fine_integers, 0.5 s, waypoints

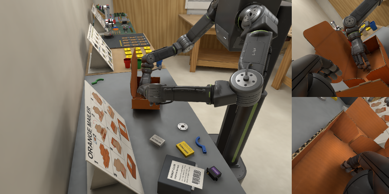R 497 -21 813, 1 1 -100, 16 99 1, 81, tips 12 -11 103, 18 89 104, 3 90 105, -11 90 102, -24 88 86. L 494 226 943, 7 -36 -93, -36 86 -36, 65, tips 13 0 105, 17 -78 105, 3 -78 105, -10 -77 102, -23 -79 90. Base. Camera 496 975 1463, 1 -82 -57, -100 -1 -1
49735,-2092,81347,2515,31191,113,8060,1246,-1074,10315,1784,8893,10430,329,8998,10465,-1078,9019,10238,-2368,8761,8591,49398,22628,94264,5877,-30278,5912,6510,1280,-25,10451,1716,-7770,10544,324,-7822,10532,-1014,-7746,10212,-2349,-7936,9010,0,0,0

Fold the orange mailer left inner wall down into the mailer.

49658,-2240,80189,2538,31320,-632,8060,1252,-1011,10365,1784,8808,10496,181,9041,10654,-1071,8945,10240,-2320,8775,8538,49555,25306,92420,9567,-28059,10150,4838,1275,-811,10470,1763,-6886,10535,327,-6879,10533,-1010,-6759,10208,-2353,-7055,9157,-6,5,0
